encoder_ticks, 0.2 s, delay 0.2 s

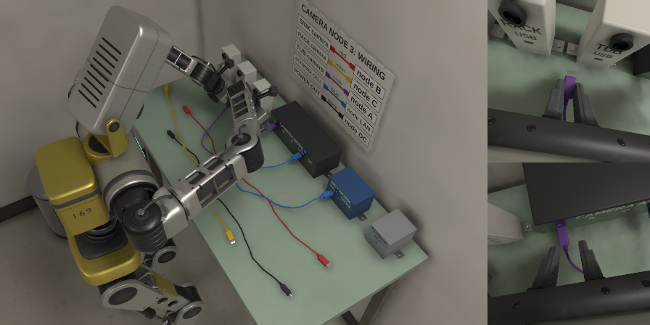R joints 92 -13 -106 58 -107 68 75, 547 127 76, 47 3 -88, 7 -100 1, 30. L joints 102 60 -123 110 50 -50 -106, 520 292 53, 58 3 -81, 7 -100 0, 15. Torso joints 414. Base. Camera -14 -808 1222, 29 56 -78, 89 -45 1
3096,1900,837,2713,833,2816,2898,30,3204,2728,647,3303,2618,1483,839,15,414,0,0,2048

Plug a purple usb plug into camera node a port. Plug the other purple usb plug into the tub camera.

3163,2052,824,2965,825,2831,2990,30,3186,2669,667,3308,2603,1446,902,0,414,0,0,2048
